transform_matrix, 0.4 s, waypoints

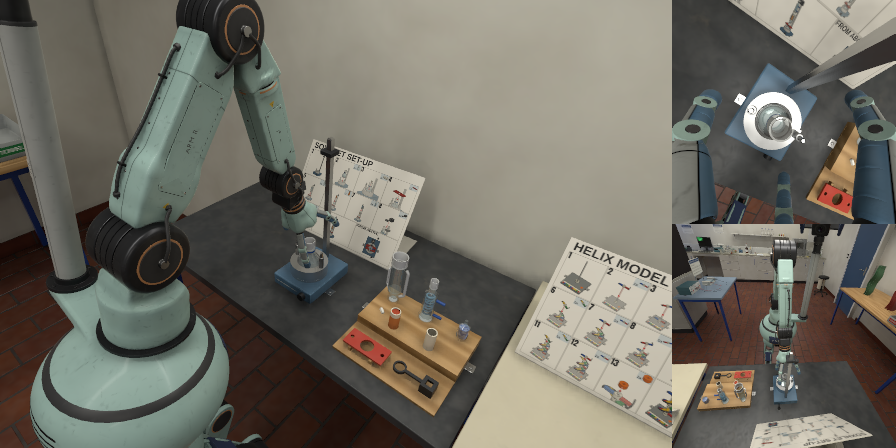R 418 45 881, 42 5 -91, 13 -99 1, 142, tips 0 -83 147, 70 41 147, -71 41 147. Base. Camera -209 -571 1551, 63 52 -58, 67 -74 5
matrix: 0.899 0.135 0.417 0.418 0.125 -0.991 0.051 0.045 0.420 0.007 -0.907 0.881; gripper: 0.142; thumb: 0.000 -0.083 0.147; index: 0.070 0.041 0.147; middle: -0.071 0.041 0.147
base: 0.000 0.000 0.000

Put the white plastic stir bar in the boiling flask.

matrix: 0.879 0.258 0.401 0.415 0.270 -0.963 0.028 0.027 0.393 0.083 -0.916 0.877; gripper: 0.115; thumb: 0.000 -0.065 0.146; index: 0.055 0.031 0.146; middle: -0.054 0.031 0.146
